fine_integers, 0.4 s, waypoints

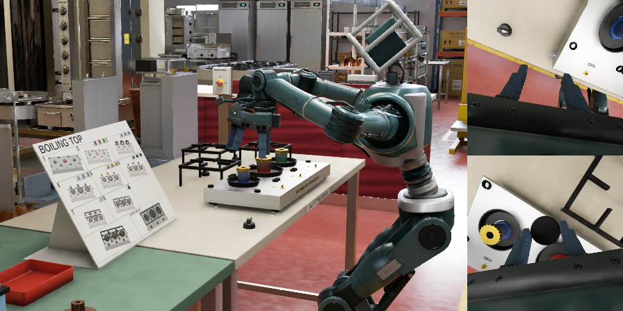R 540 102 983, 25 16 -96, 55 -83 1, 45. L 385 363 1012, 0 1 -100, 0 -100 -1, 55. Base. Camera 44 2258 1362, 22 -96 -18, -97 -22 0
53985,10215,98290,-29021,-8750,-4353,4540,38534,36252,101209,-31347,-70,31,5515,0,0,0

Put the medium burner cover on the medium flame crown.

53914,10248,98365,-29031,-8758,-4361,3543,38469,36280,101230,-31352,-72,4,5515,-1276,6206,-2285
